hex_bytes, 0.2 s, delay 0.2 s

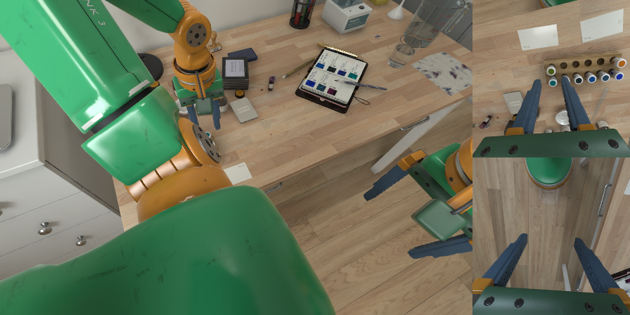R 228 336 91, 0 100 0, -42 0 91, 80. L -65 414 323, 1 100 2, -94 2 -33, 34. Camera 548, 0 86 51, 100 0 0

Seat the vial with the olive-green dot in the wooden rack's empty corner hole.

done
